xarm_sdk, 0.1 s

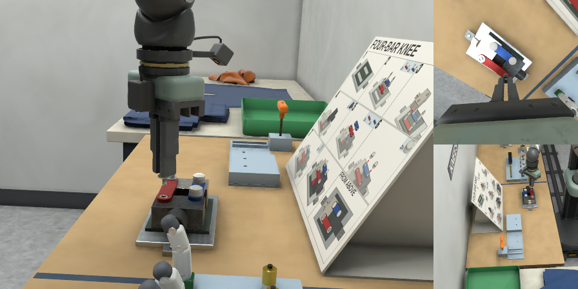R 159 -384 95, 0 -1 -100, -75 -66 0, 8. Camera -444 -470 282, 97 3 -25, 4 -100 4
arm.set_servo_cartesian([159.3, -384.2, 94.9, 179.8, -0.2, -48.5])
arm.set_gripper_position(58)

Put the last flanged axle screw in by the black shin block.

arm.set_servo_cartesian([159.3, -384.2, 88.9, 179.8, -0.2, -48.5])
arm.set_gripper_position(0)
